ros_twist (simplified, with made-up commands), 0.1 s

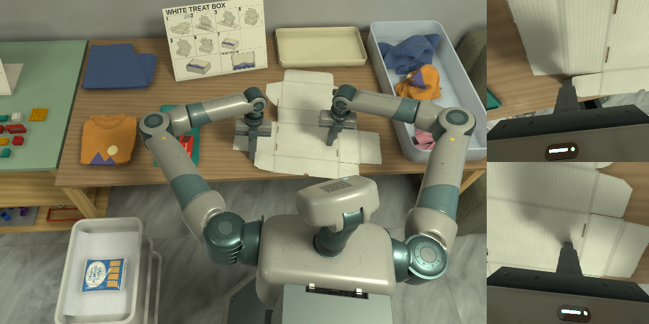R 625 -90 775, 0 -1 -100, 1 -100 1, 0. L 524 208 778, -22 -2 -97, 6 -100 1, 0. Base. Camera -260 169 1981, 53 5 -85, 11 -99 1

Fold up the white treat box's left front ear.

right_twist: {linear: {x: 0.000, y: 0.000, z: 0.000}, angular: {x: 0.00, y: 0.00, z: 0.00}}
right_gripper: {position: 0.000}
left_twist: {linear: {x: -0.006, y: -0.006, z: 0.021}, angular: {x: -0.56, y: 0.20, z: -0.11}}
left_gripper: {position: 0.000}
cmd_vel: {linear: {x: 0.000, y: 0.000}, angular: {z: 0.00}}
